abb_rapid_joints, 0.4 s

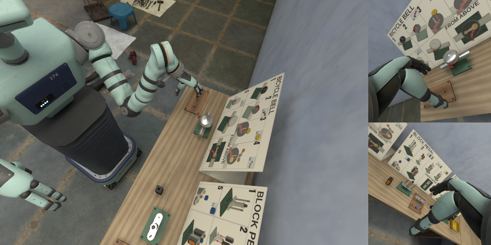R joints 118 81 -59 118 -126 117 -154, 458 -195 346, 0 0 -100, 100 0 0, 81, tips 13 -10 103, 18 89 104, 3 90 105. L joints 66 -8 34 122 31 -164 59, 513 303 167, 0 0 -100, -87 -50 0, 72, tips 13 3 105, 18 -81 106, 3 -82 105. Torso joints 176. Base. Camera 708 -102 751, -20 43 -88, 84 54 7
T_ROB_R: MoveAbsJ [118.1,80.8,-59.1,117.6,-126.0,116.9,-153.9], vmax, fine, tool0;
T_ROB_R: g_MoveTo 80.6;
T_ROB_R: Set_thumb [12.6,-10.3,103.3];
T_ROB_R: Set_index [17.8,89.0,104.3];
T_ROB_R: Set_middle [3.4,89.6,105.3];
T_ROB_L: MoveAbsJ [65.9,-7.9,33.6,122.2,30.9,-164.1,59.0], vmax, fine, tool0;
T_ROB_L: g_MoveTo 72.5;
T_ROB_L: Set_thumb [12.6,3.4,104.9];
T_ROB_L: Set_index [17.7,-81.3,105.5];
T_ROB_L: Set_middle [3.2,-82.0,105.3];
Set_torso [176.1];
Set_base [0.0,0.0,0.0];

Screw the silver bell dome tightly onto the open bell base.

Stop;
